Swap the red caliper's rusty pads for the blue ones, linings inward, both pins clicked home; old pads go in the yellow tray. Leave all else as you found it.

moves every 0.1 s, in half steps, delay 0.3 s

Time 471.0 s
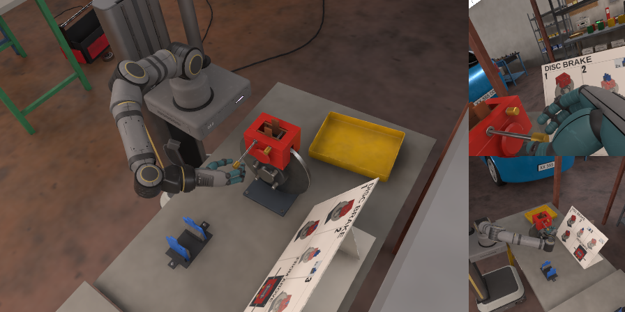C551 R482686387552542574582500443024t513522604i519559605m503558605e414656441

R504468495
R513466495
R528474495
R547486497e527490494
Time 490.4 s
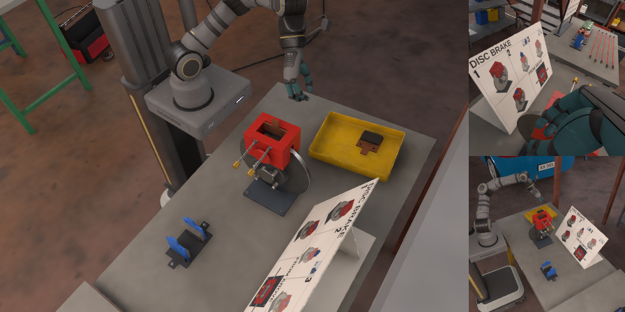C551 R522665422540590484442512420015t513526605i518553606m503553605e489647520

R456534480
R474548488494502504500
R487556494
R495554498
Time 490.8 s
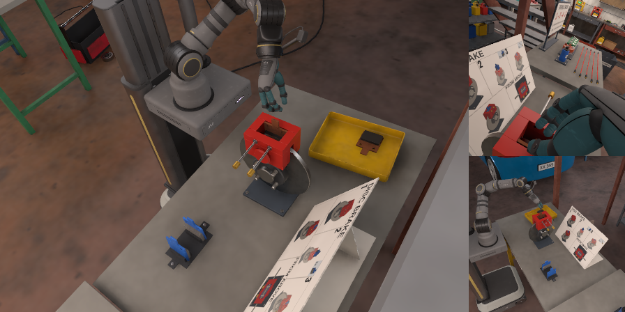C551 R511667417535591476440502420015t513526605i518553606m503553605e489649523

R499546497t500504500i500495500m500496500
R499532497t500506500i500494500m500495500
R499520497i500493500m500495500
Rt500506500i500493500m500495500
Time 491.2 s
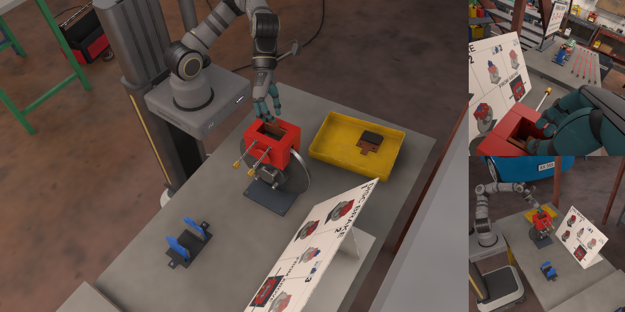C551 R509675416534590474439500420015t513526605i518553606m503553605e489651525

Rt500505500i500494500m500495500
R501502498t500501500i499497499m500495500
Rt500504498i499495498m500499499
R501502498t501512495i499491497m500498498
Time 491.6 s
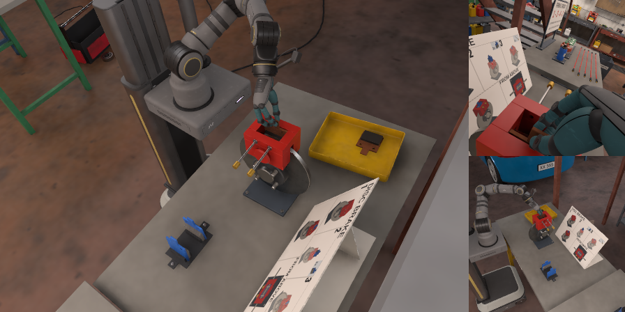C551 R509678416534590474439500421003t513531605i518546607m503547606e489652525

Rt502520492i499488495m500496497
Rt502522491i498486494m501494497
hold
R499502497t502520492i499486494
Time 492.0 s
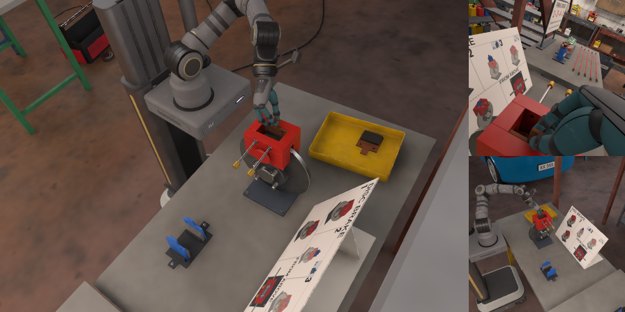C551 R509679416534591474439500421001t513532605i518545606m503546605e489652525

R499502497i503485494
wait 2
R499486497
R499468497
R499438497
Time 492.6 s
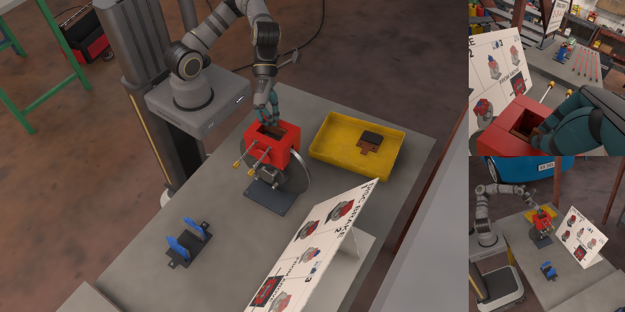C551 R509679416534590474439500420000t512532605i514544606m504545605e489652525

R498412499
R498398499e498474475
R498396499e497472472
R507410503503500497500e496474474
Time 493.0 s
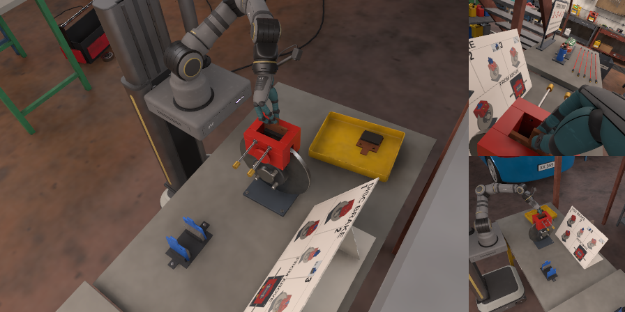C551 R509673416534591474439500420000t511532605i514544606m504545605e489650524

R517432512506498496500
R530460520512498492500
R545482531516496490500
R565502545522494486500
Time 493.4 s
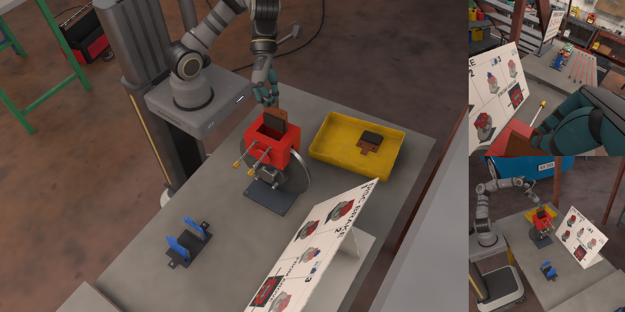C551 R510658416534591475439501421000t511532605i514544606m504545605e488646520

R586514558528494482500
R600526569534494478500i502484493
R607536575538492475500
R606552576536492474500
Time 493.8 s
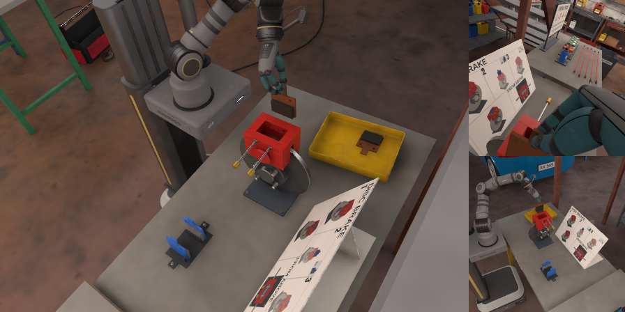C551 R519656423541590486442513420000t511532605i514544606m504545605e487644519

R601566574535492476500i499488495e500506504
R594584569531492479500i498491496
R585598560529494480500
R574612551525494483500
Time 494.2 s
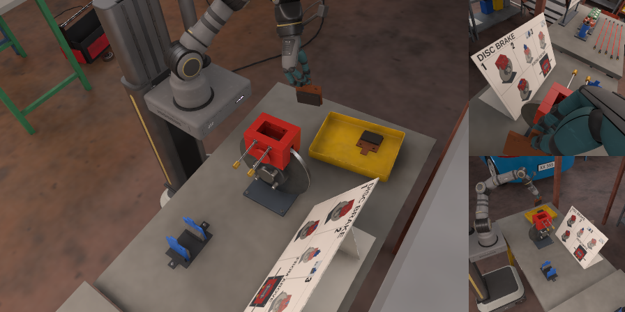C551 R534662434551586502447533422000t511532605i519543606m504546605e486643519

R565622545523496484500t505520491i499489495
R560628542522496486500e516528514
R556630541519496487500
R554632540519496487500i497490496m499492496
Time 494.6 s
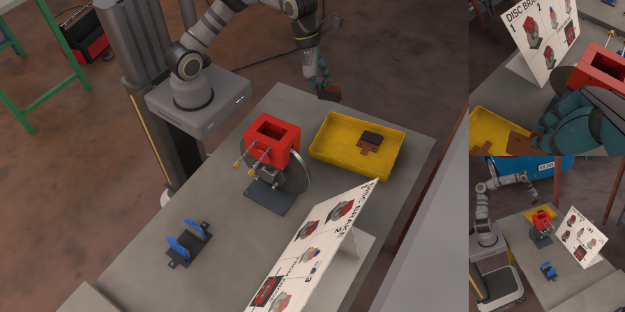C551 R548677445559579517454550427000t511533605i518544606m504547605e487646521

R553632539519496487500
R552628536519498487500e522536495
R550620536517498488500i498488495m501494497e523536493
R540598527514498489500e521534492
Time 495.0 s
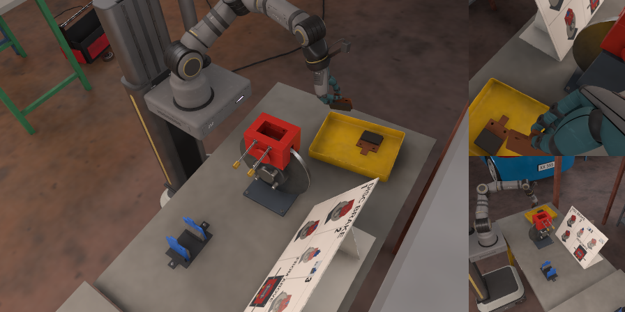C551 R558698452564572527460561432000t511533604i519544606m503546605e490651522

R530574520510498492500t505520492i499486495m501495498
R517544510
Ri501485494m500494498
hold
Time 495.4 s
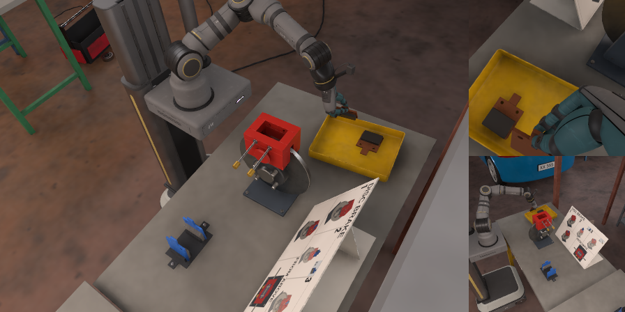C551 R567718459568565534465569437000t511533604i516545606m503546605e494656521

hold
hold
Rt507522491i502486494
hold
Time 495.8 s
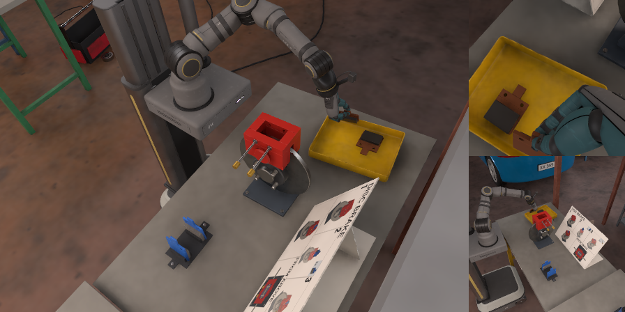C551 R568720459568564535466571438000t510531605i514543605m503545605e494657521

R498496499i501487495
Ri499492496
Ri498493497
hold
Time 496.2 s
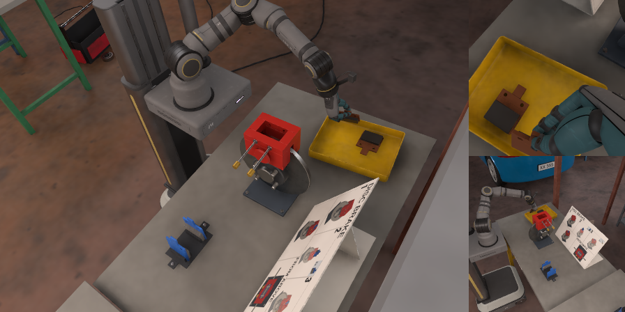C551 R568721459568564535466570438000t511531605i519542605m503546605e494657521

hold
R498512499
R498530499
R498548499
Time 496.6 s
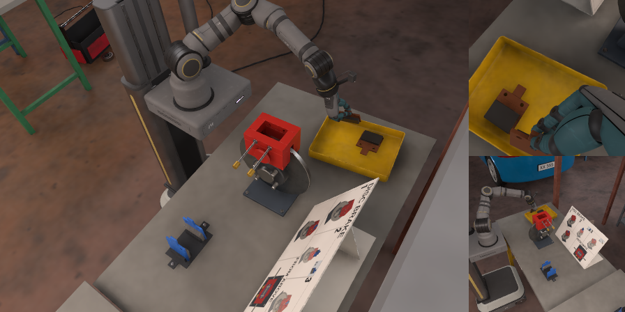C551 R568720460568564535466570438000t512531605i519542605m503546605e494657521

R499556497
R495554491
R491548485e513522491
R486542478t507522491m501494497
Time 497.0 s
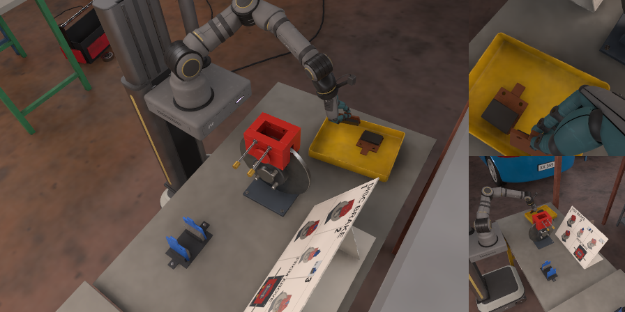C551 R568727460568564535466571438000t512531605i519542605m503546605e495659521

R482538472
R481540469
R483544470t504517493i499494497m500497498
R484538473t500505498i499497499m500499499
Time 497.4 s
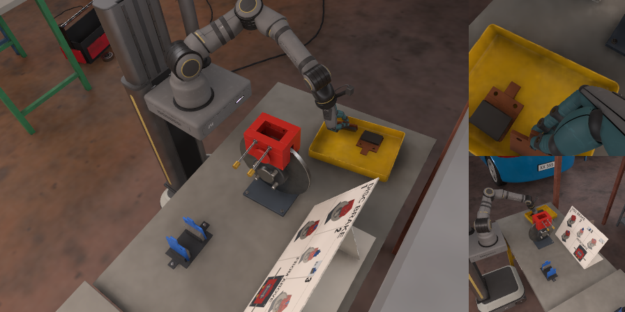C551 R567733458568564535466571438000t513531605i519542605m503545605e497662519

R488532479t498499500i500499500m500501500
R490524482t498498500i500499500m500502500
R492518488t499498500i499500500m500503501
Rt499498500i499501500m500504500
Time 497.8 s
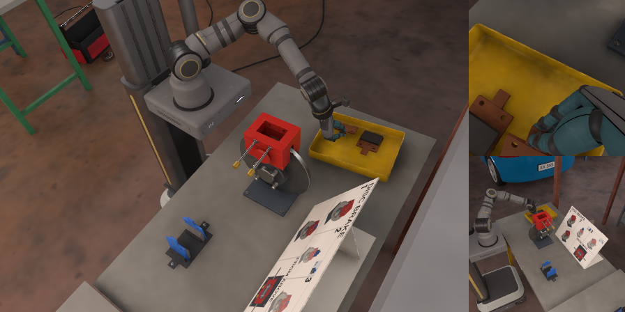C551 R564739453568564536466571438002t515530605i519545606m504544604e499664515

Rt499496500i499505500m500506501
R499502497t499494499i500510498m500508500
Rt498494498i500514498m500505500
Rt499498499i499514497
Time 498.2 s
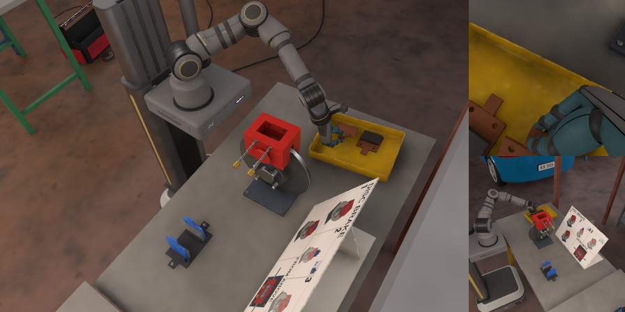C551 R563742451568564535466571438008t514527605i518546607m504548605e500665514

Rt500502500i499509496
Ri499501498
R497498497i500494501
R492494488t500501500i500493502
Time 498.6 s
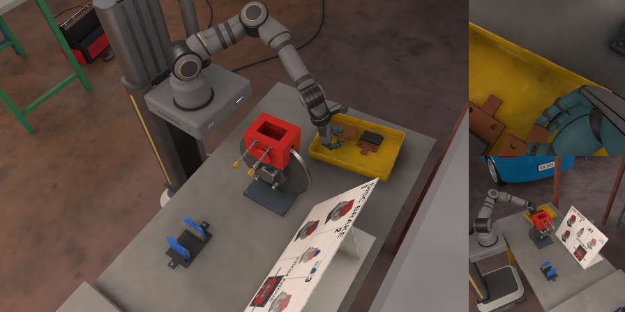C551 R563743451568564535466571438023t513522604i518561604m504554605e500665514

R486490478e503498488
R485480476m499499500e502496490
R488468479m499498500e499490493
R491446485m500498500e494480499
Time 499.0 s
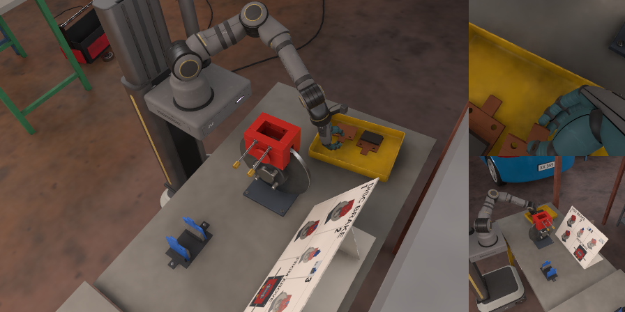C551 R563742451568564535466571438018t513525604i517556605m504554605e500664514

R494422489499500502500t500501500i500499500e489472504
R496398489494500504500t500504499
R498380490487502509500t500501500
R498368490478504514500e480474530
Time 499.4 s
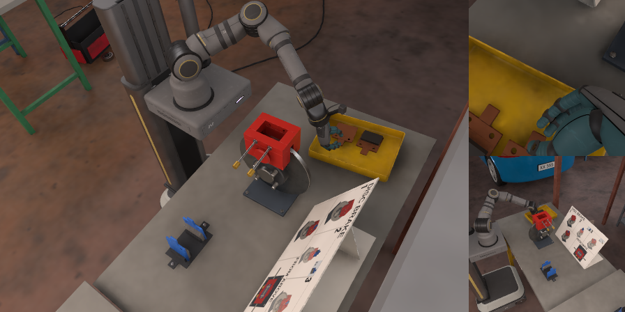C551 R561737447568564535466571438016t513525604i517554605m503553605e499662513

R499362488470508522500e483488534
R499360488464508526500e489500530
R500360489459510528500
R500360489459510528500
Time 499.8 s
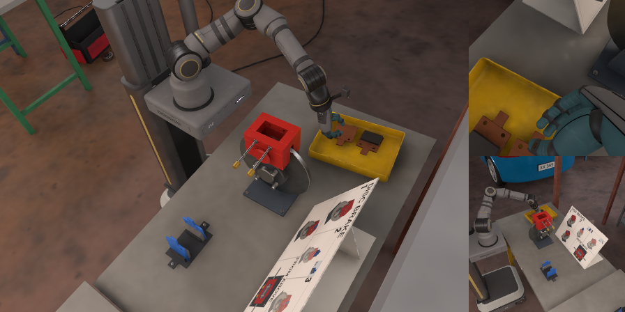C551 R560718446565570529461564433014t513526604i517553605m504553605e496657517

R500362489459510528500
R501362487459508528500
R501362487459508528500e512504474
R501368487459508528500
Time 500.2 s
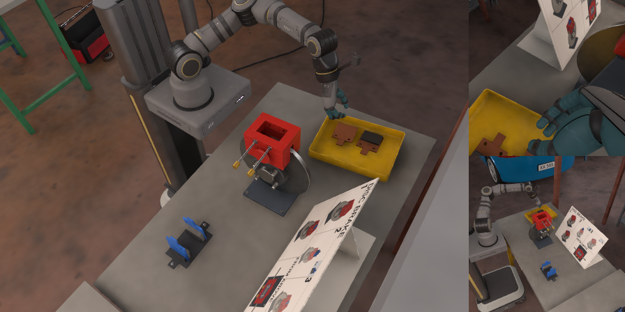C551 R560694444553584507449539423015t513526604i517553605m504553605e495657520

R500378489462508527500
R500400491469506521500
R499426493477506516500
R499456493
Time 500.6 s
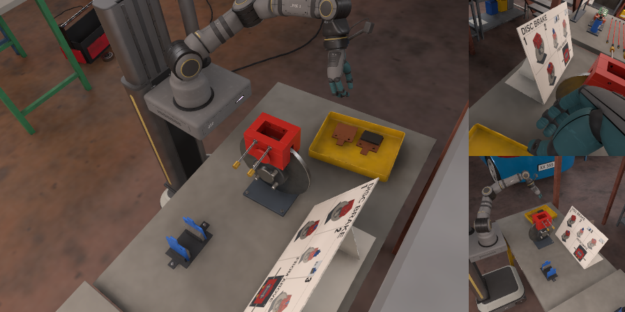C551 R560675441542590488442516420015t513526604i517553605m504553605e497657515

R500478496494502504500
R500490496497500501500
R499496497
hold
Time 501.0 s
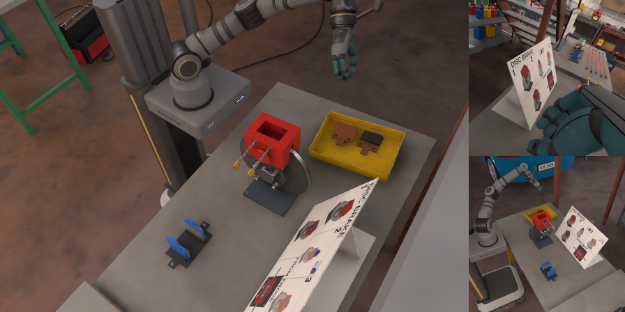C551 R560664440534591475439501421015t513526604i517553605m504553605e498656511

hold
hold
B496494498
B489484495
B481473493
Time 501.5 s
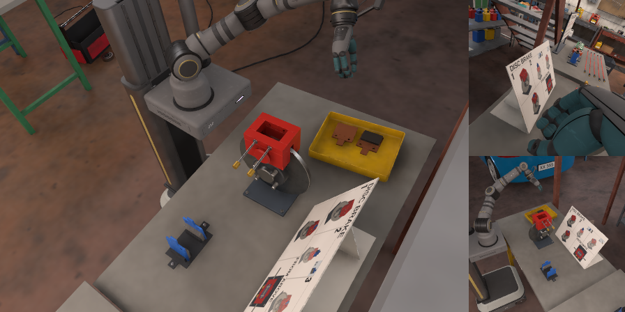C551 R560663440533591475439500421015t513526604i517553605m504553605e498656511

B475463490
B469455488
B466451486
B464449485
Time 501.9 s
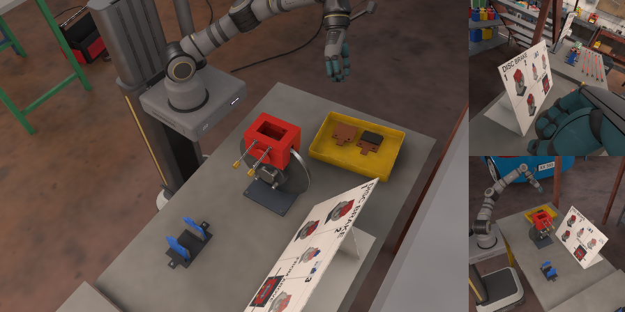C551 R550664435533591474438500422015t513526604i517553605m504553605e486656506

B465449485
B467452487
B471458489
B477467491
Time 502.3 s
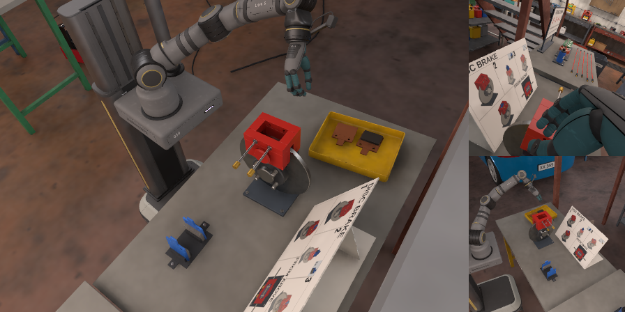C551 R522663424532591473435500424015t513526604i517553605m504553605e461656497

B484477493
B492488496
hold
hold
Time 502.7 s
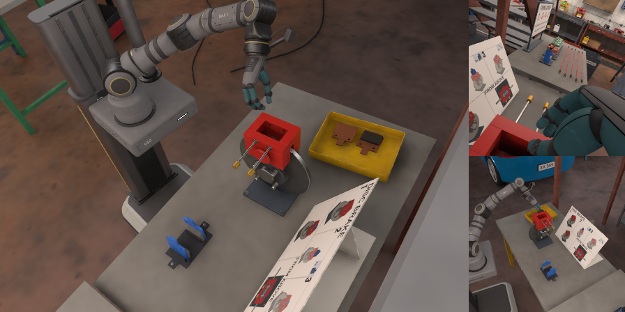C551 R500663416531591472432501426015t513526604i517553605m504553605e443656491

hold
hold
R482500487
R464502473500498500500
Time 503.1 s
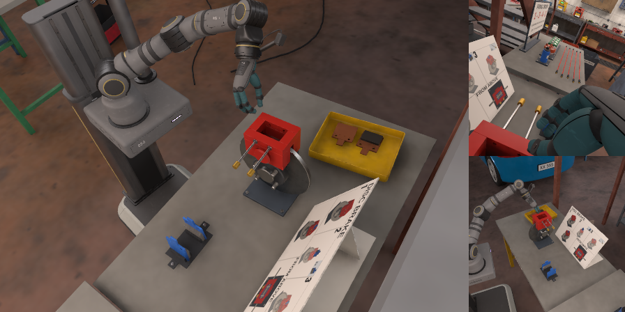C551 R498663415531591472432500427015t513526604i517553605m504553605e442656491

R434504451500496500500
R412506432500494500500
R392508418500494500500
R384512412500494500500e491486511
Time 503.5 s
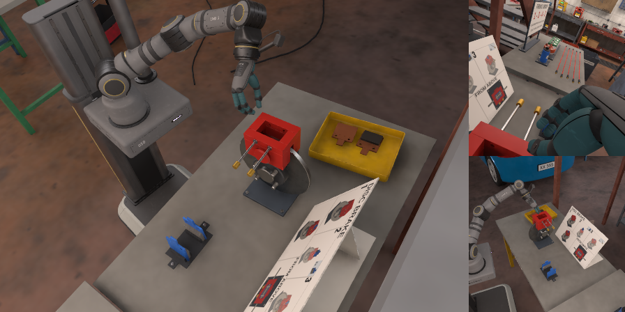C551 R495664413531591472433500426015t513526604i517553605m504553605e442656493

R378516410500494500500
R378524410
R381540413497494501500
R388558417
